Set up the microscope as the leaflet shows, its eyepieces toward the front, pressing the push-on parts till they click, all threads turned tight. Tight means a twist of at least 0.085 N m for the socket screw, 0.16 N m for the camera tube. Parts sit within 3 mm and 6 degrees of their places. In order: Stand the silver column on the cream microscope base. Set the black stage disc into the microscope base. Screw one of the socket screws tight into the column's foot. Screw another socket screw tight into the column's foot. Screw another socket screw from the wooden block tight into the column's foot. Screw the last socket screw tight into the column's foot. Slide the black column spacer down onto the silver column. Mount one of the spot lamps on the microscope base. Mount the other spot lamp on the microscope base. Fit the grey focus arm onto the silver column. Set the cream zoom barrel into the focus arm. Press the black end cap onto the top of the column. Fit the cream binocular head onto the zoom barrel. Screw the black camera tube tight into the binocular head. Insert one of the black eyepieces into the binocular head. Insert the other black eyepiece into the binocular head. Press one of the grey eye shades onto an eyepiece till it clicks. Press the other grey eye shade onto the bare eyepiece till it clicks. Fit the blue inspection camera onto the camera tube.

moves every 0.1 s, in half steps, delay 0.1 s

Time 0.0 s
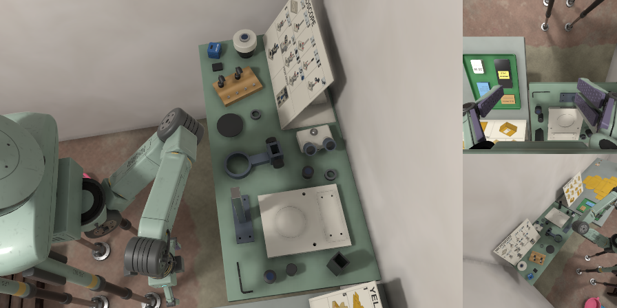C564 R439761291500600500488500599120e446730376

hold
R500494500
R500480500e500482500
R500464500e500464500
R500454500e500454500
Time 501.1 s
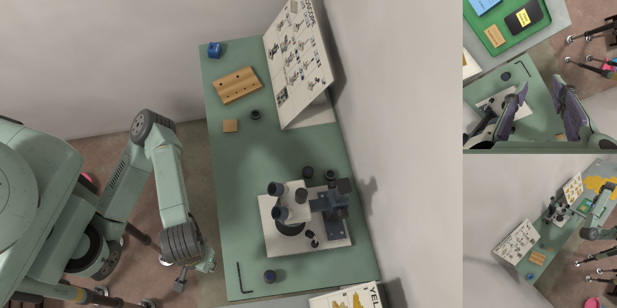C564 R459759308501600501404500528044e425729382

B498505577
B498506579
B498506582
B498506583
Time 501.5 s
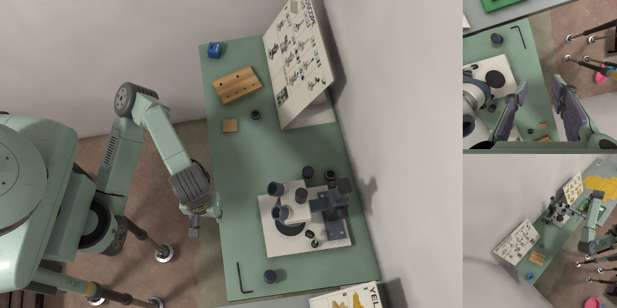C564 R460759340500600501400500505044e410729405

B498506583
B497506584
B497506579
B498506578
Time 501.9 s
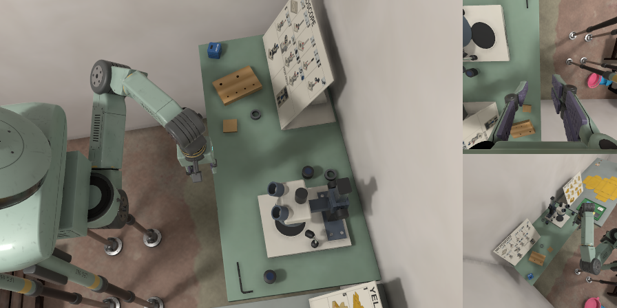C564 R453759373500600501402500482044e389729424

B499505572
B498505567
B498505561
B498504556
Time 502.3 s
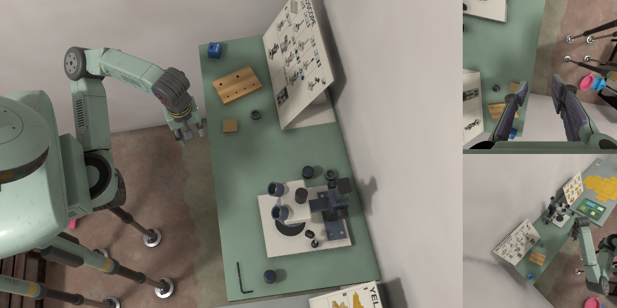C564 R442759397500600501407501463044e369729436

B499503548
R502500499 B499503539
B500503530
B500502522
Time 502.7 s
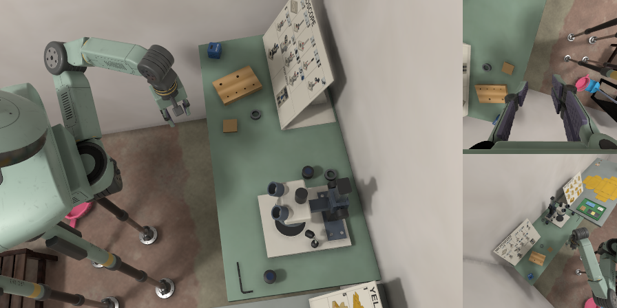C564 R434759410500600501411501454044e356729441

B500501512
hold
hold
hold
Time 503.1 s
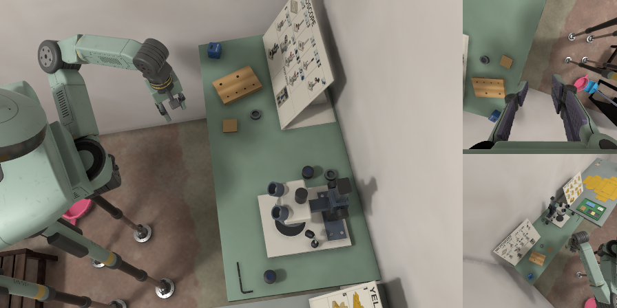C564 R433759411500600501412501452044e354729442

hold
hold
E494500
E474500
E443500
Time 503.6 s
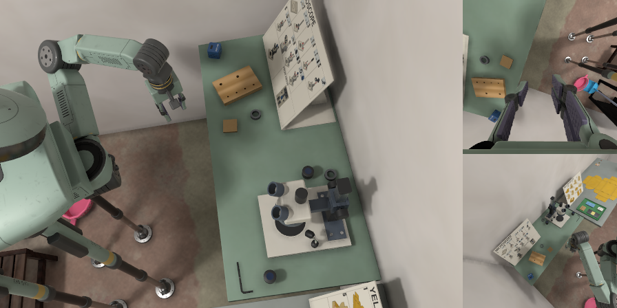C564 R433759411500600501412501452044e354729442

E407501
E377501
E359501
E356500
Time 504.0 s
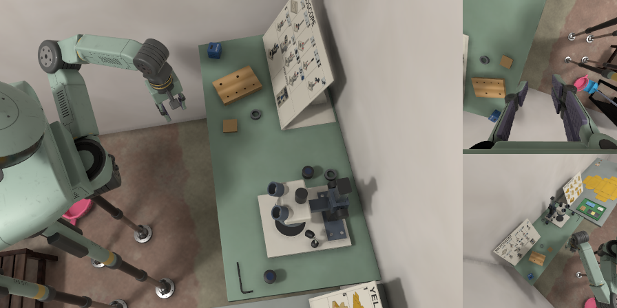C564 R433759411500600501412501452044e354729442

E367500
E391500
E426500
hold
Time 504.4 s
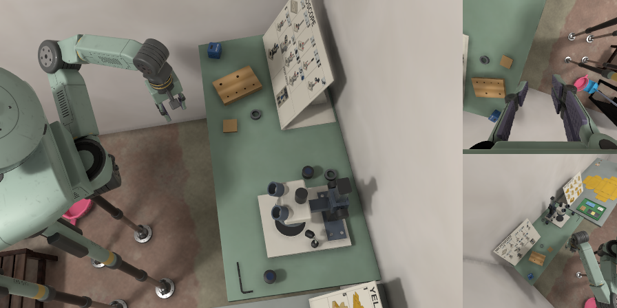C564 R433759411500600501412501452044e354729442

hold
hold
hold
hold
hold
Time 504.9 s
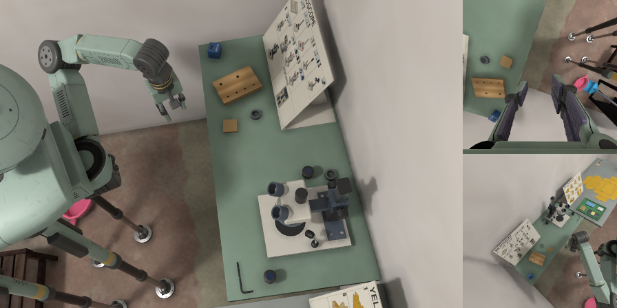C564 R433759411500600501412501452044e354729442

R504502498500502500518
R520508494500508500500
R542514487500516500500
R568524479500526500500
R587532470500536500500
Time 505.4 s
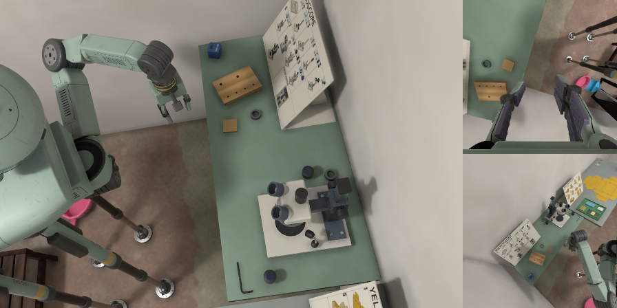C564 R441761409500600501407500462062e363729444

R597538466500540500500
R599538466500540498500
R599538468500540498500
R599538468500540498500
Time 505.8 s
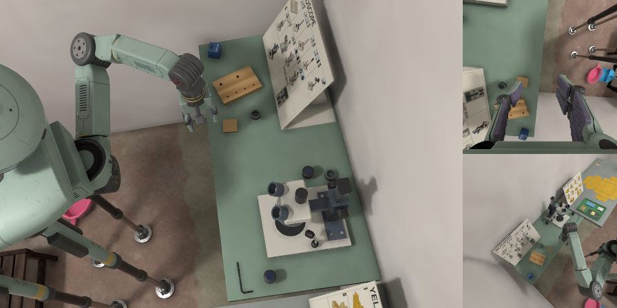C564 R458768403500600501401500486062e386731446

R597538468500540498500
R597538468500540498500
R599538466500540498500
R597538468500540498500
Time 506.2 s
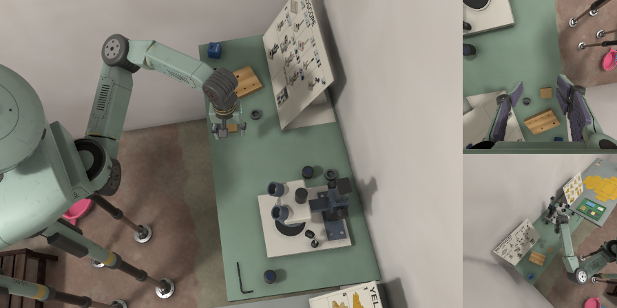C564 R479776396500600500401500515062e407735443

R597538468500540498500
R597540468500540498500
R597540468500540498500
R597542468500540498500
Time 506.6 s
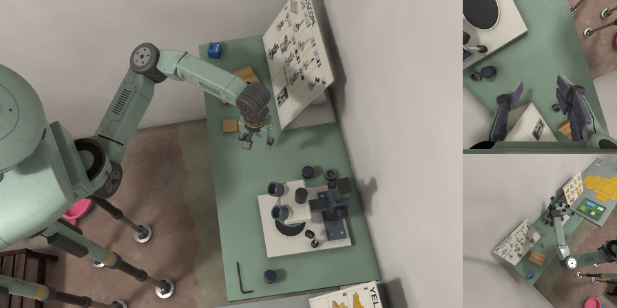C564 R501785389500600500411500545062e426741435

R597544468500540498500
R597544468500540498500
R595546470500540498500
R590548472500538498500
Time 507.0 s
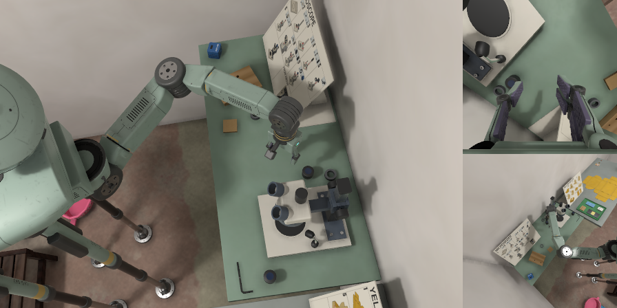C564 R518793383499600500425500566062e442747424

R572544477500532498500
R552534483500524498500
R528520493500514498500
hold
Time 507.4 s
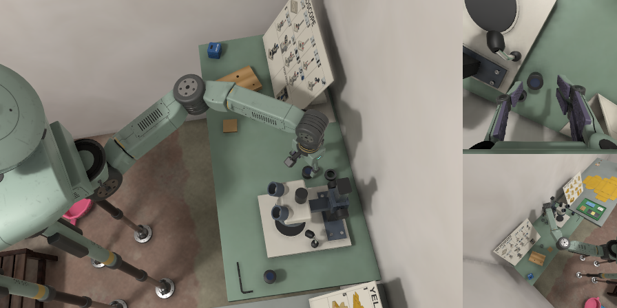C564 R532801378499600500440500580062e450751415

hold
hold
R502512498
R504528498
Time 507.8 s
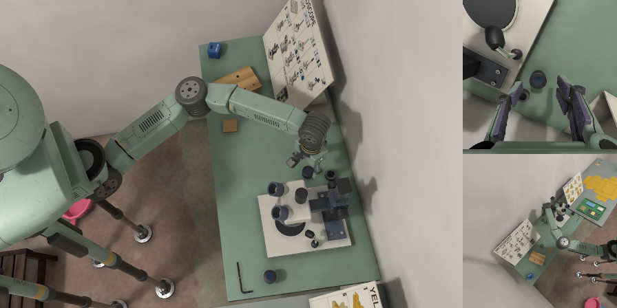C564 R532802379500600500441500581062e450751415

R504542498
R502546500
R500536500
R500522500
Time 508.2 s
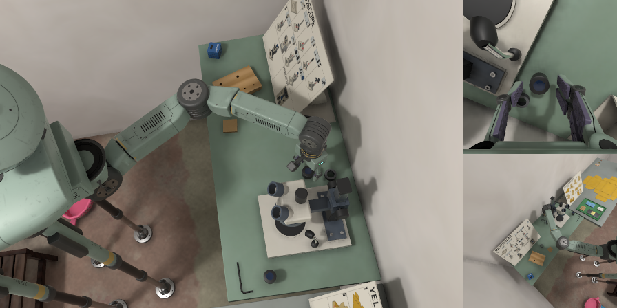C564 R533810378500600500441500581062e450755415

R500510500
hold
hold
R500500500500500500464
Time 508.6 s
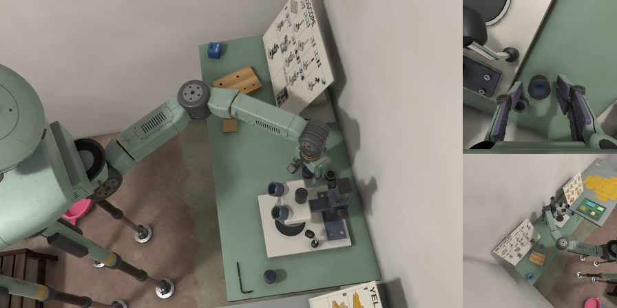C564 R533812378500600500441500581062e450756416

hold
hold
hold
hold
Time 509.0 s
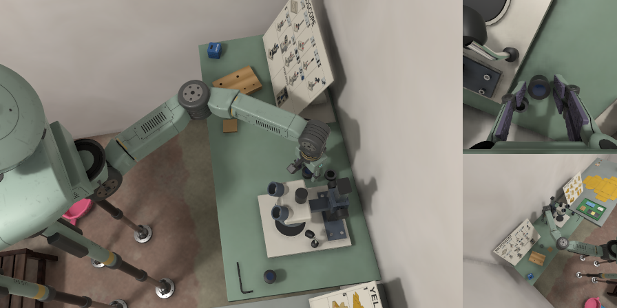C564 R533812378500600500441500581038e450756416

hold
hold
hold
hold
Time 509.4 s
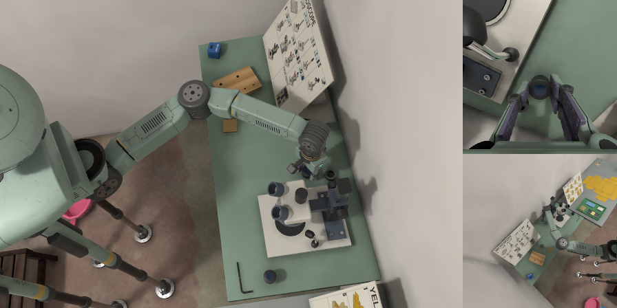C564 R533812378500600500441500581036e450756416

hold
hold
hold
R496488500502500498500
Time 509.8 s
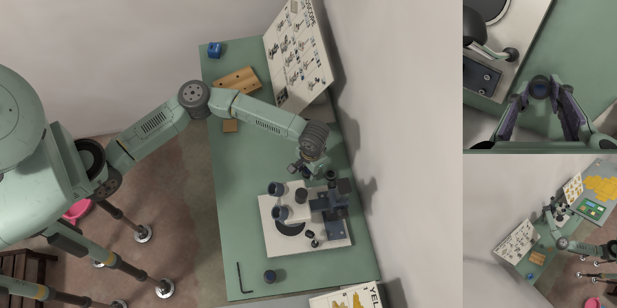C564 R533812378500600500441500581036e450756416

R490474498502502498500
R466456495506508492500
R442442491510512486500
R424432485514516480500
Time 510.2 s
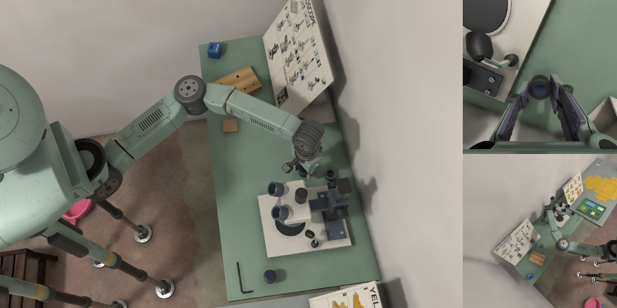C564 R526804377507600504445500583036e445750421

R418430478514516480500
R415430470514518478500
R419428465512518478500
R423426461512520476500
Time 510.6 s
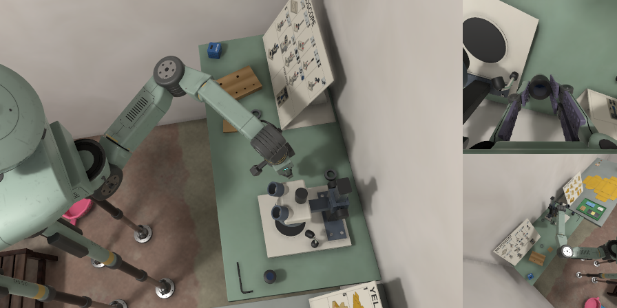C564 R509789372524596512456500590036e433740430

R427424457512518476500
R429422453510518476500
R431420449510518476500e470458503
R437418447510520476500
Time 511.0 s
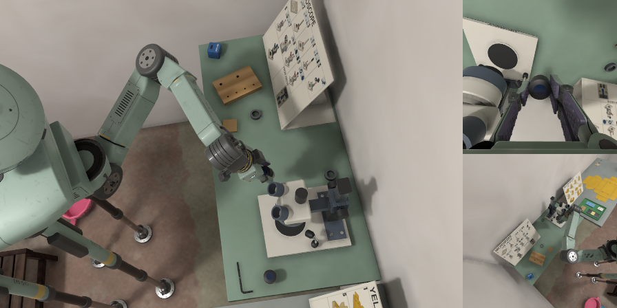C564 R495773362543589515468500595036e425730432

R445418445508520474500e486466490
R457414441506518474500e512486484
R473414438506518474500e524488478
R507426444506518474500e524482474
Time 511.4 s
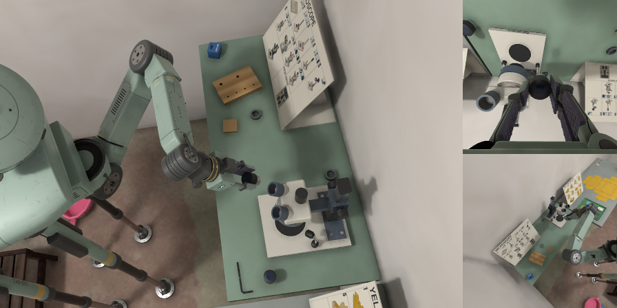C564 R485756351561579512481500598036e425725429

R537444455504516476500
R546472473502512484500
R538496489500506490500
R520504498
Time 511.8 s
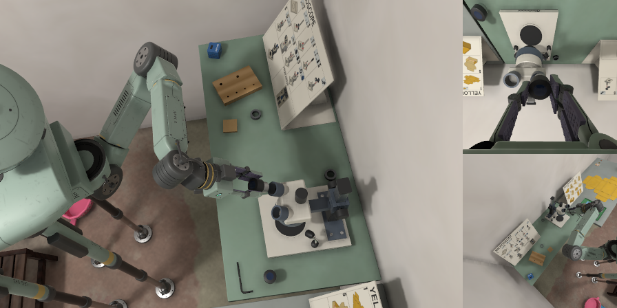C564 R493749344570571508489500599036e428723426

R506502500
hold
hold
R504502500
R506504498
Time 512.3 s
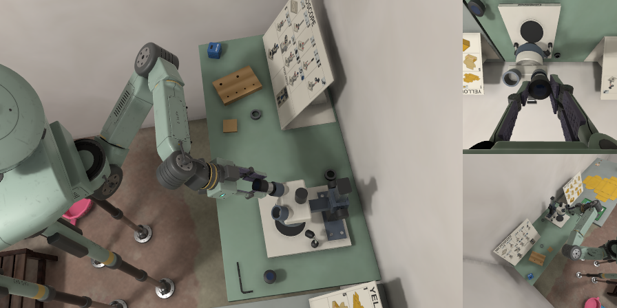C564 R494750344571570508489500599036e428724426

R508506498500500498500e510514500
R510506500e516522500
R508506500e520528500
R506504500e518522500
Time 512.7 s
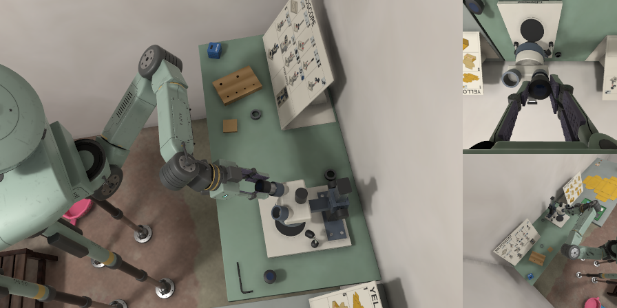C564 R496751344571570508489500599036e431727425

Re512516500
hold
hold
R500500500
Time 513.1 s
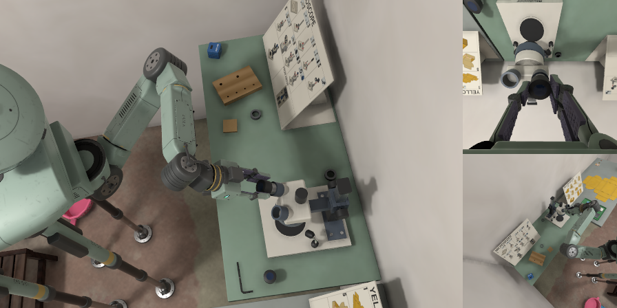C564 R496752344571569508489500599036e433729425

hold
R504504500
R508508502
R512514502
R514516502
R512512502
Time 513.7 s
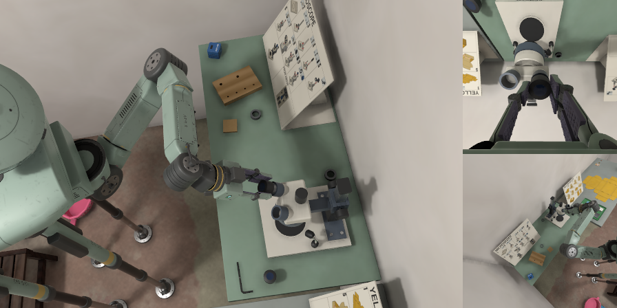C564 R498754345572569508489500599036e433730425

R508508500
R504504500
hold
hold
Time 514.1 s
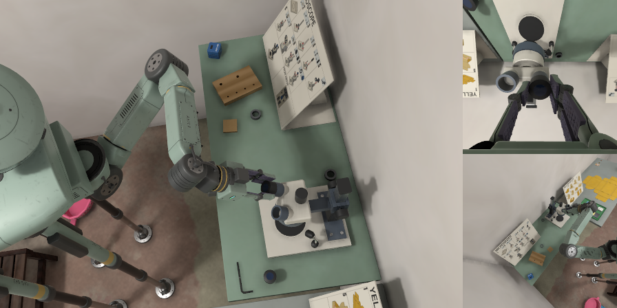C564 R499755345571569508489500599036e433731425

R502502500500500500514
hold
hold
hold
hold
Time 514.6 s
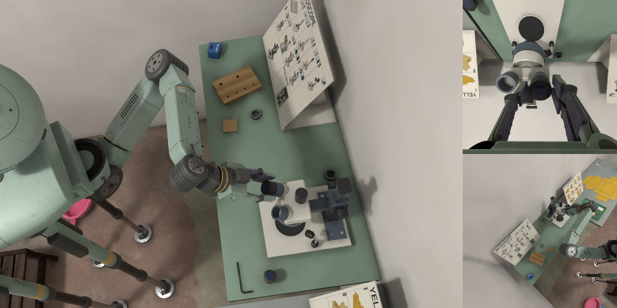C564 R499755345571570508489500599051e433731425

hold
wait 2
R490490498
R478478494500502502512
R468466477500502506500
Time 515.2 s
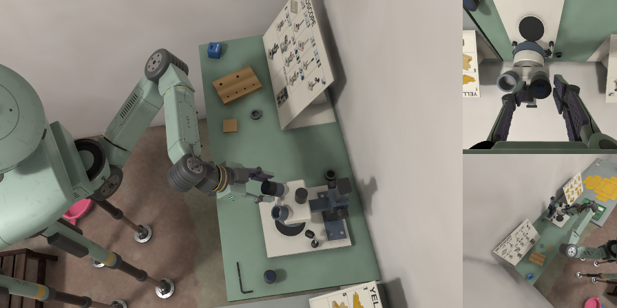C564 R497753344571570508489500599052e433730425

R465462455498504512500
R471470425498506520500
R478484402498508526500
R486506392498508526500e560478409
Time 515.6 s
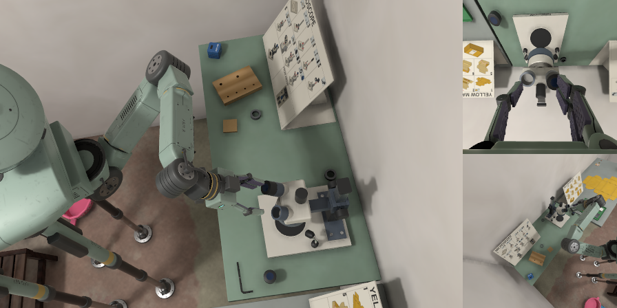C564 R491747330562578504493500600062e439722414

R492524390499510528500
R496540396499510528500
R500552402499510528500
R504566410498510526500
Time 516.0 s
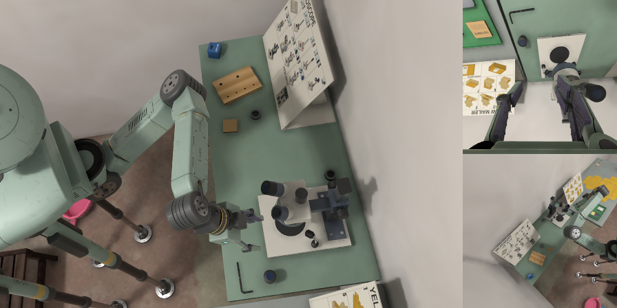C564 R490754309545589501499499600062e451722395

R509578420501510528500
R513590432501510528500
R515594448500508526500
R517602466500508526500
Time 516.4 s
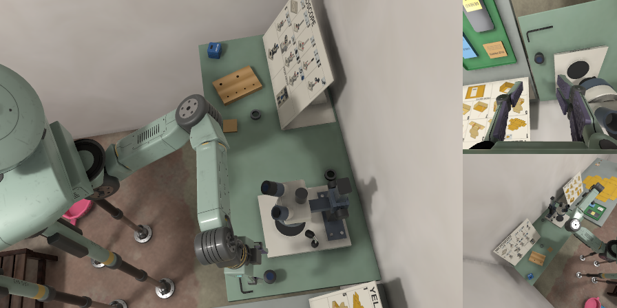C564 R493774293524597499507499600062e460730382

R518608484501510528500e530574479
R518608504500510526500e524578496
R518602518500508526500
R516582524502506522500
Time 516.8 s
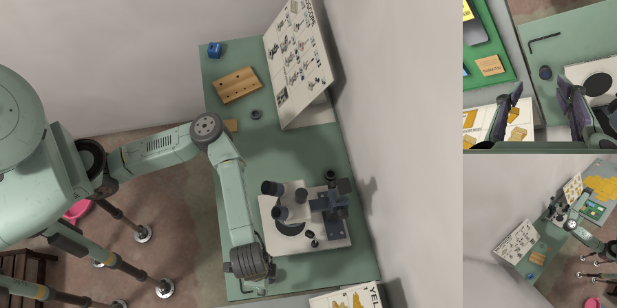C564 R496793294508600499512500599062e465745380

R512560524502506516500
R504530514
hold
hold
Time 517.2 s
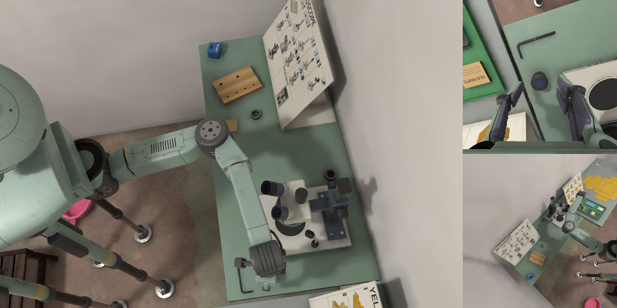C564 R497802297500600500515500599062e465750381

hold
Re498486500
Re494462498
Re488440498
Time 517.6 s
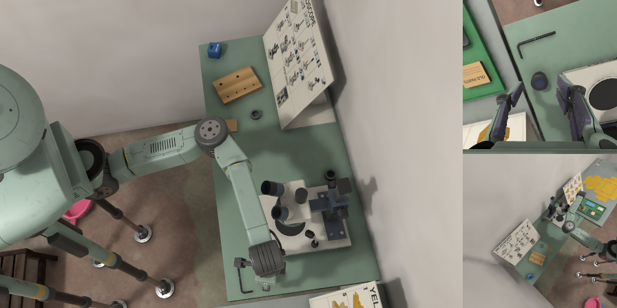C564 R497802297500600500515500599062e465747381

Re486434494
Re484436492
Re484442490
hold
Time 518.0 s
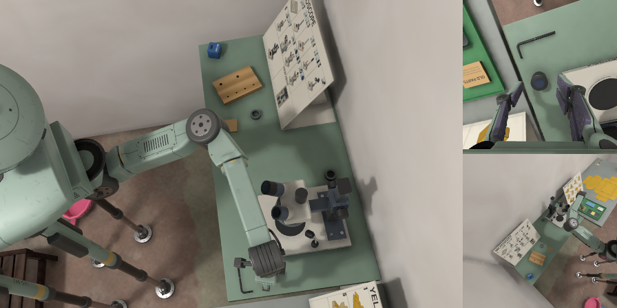C564 R498802297501600500515500599062e462734380

hold
hold
hold
R504512498
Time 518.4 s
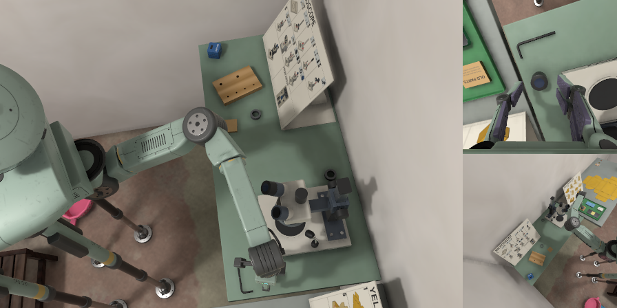C564 R497802297500600500515500599062e461733379

R508526498500500502500
R508542498
R506546498e506516496
R502538498
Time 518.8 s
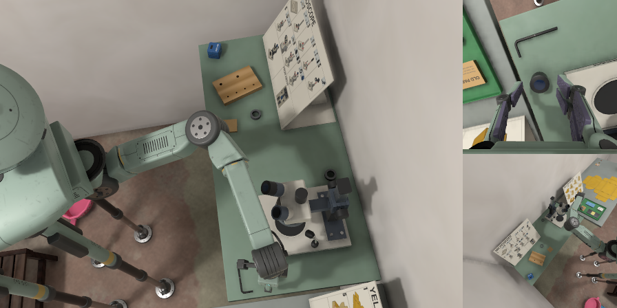C564 R499809296499600500515500599062e463737378

R500522498
R500510500
hold
hold
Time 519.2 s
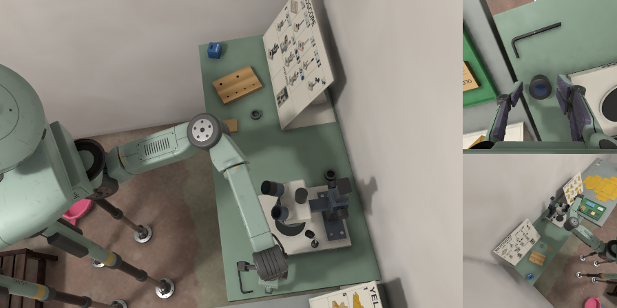C564 R499812296500600500515500599062e463738378

R500500500500500500464
hold
hold
hold
hold
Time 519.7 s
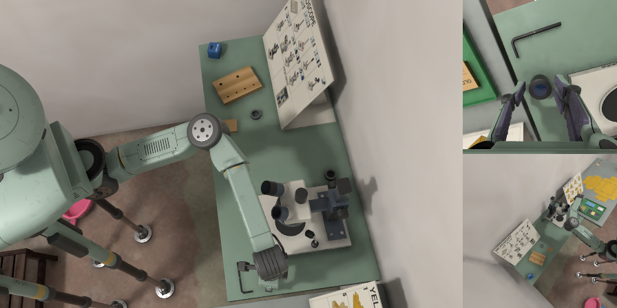C564 R499812296500600500515500599045e463738378

hold
hold
hold
hold
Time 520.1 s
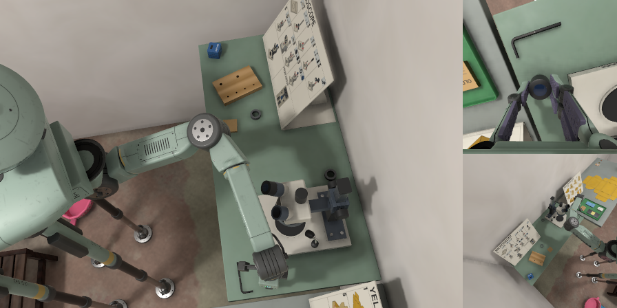C564 R499812296500600500515500599037e463738378

hold
hold
hold
R500486500498500498500
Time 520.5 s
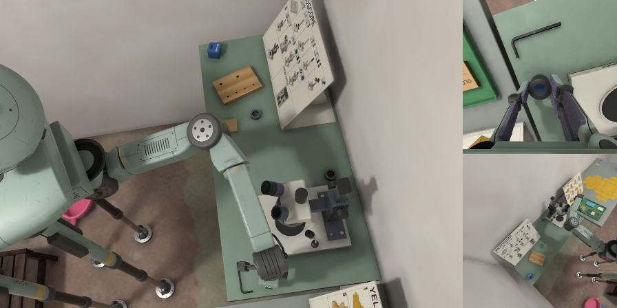C564 R499812296500600500515500599036e463738378

R500470502498498496500
R500440502498496488500e490478514
R500414502498494480500e486476522
R500394504498492474500e487482528
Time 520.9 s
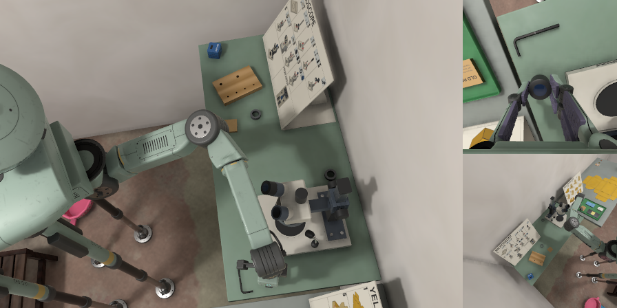C564 R499804296505600499513500599036e461734381

R500390510497490470500e489490530
R500390514497488468500e491494528
R500392518499488468500e486482524
R498392526499490470500e478466524
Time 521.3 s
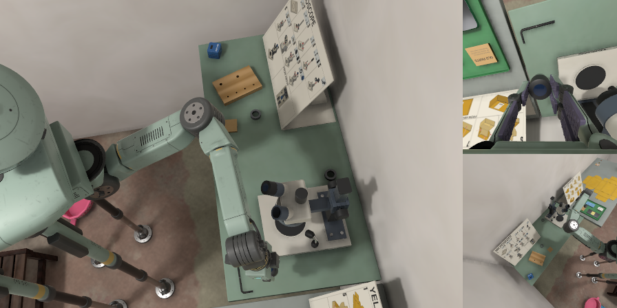C564 R499778299529596498505500600036e459731387

R497392532499490468500e478472526
R493396544499488468500e475472532
R493406552501488468500e465462539
R489414564501490468500e453456553
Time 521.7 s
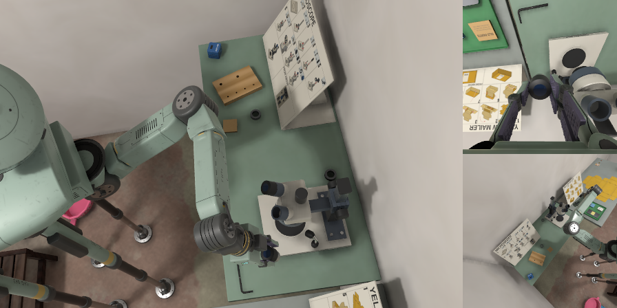C564 R498759306548588500498501600036e453724394

R485428576501490468500e447466563
R488458584501490470500e449484571
R491490578504490474500e457500565
R501510556504492482500
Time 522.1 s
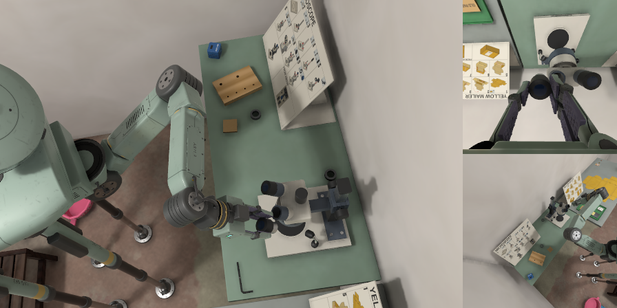C564 R495747322566575505491501600036e442720408

R507518528502496492500
R506514508
hold
hold
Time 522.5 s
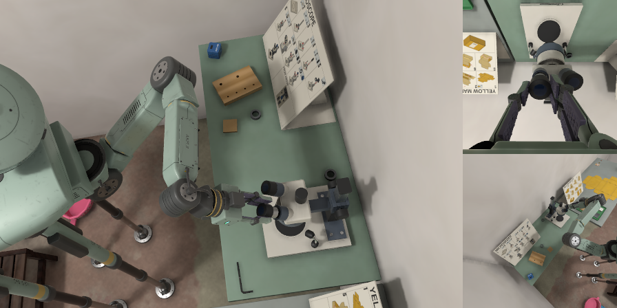C564 R496750328570571508489500599036e441722411

R500500500
R502500500500500498500
R502502502
R504506502
R506508502
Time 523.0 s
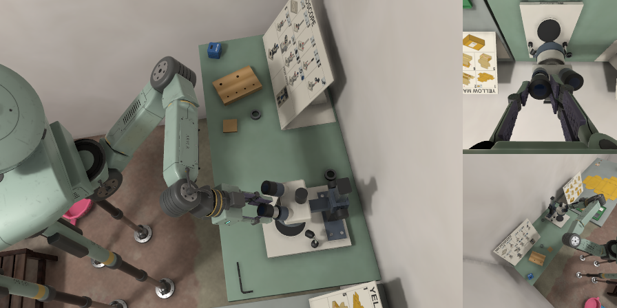C564 R497750328571570508489501599036e441722412

R508508502
R506506500
R504504500500498500500
R502502500
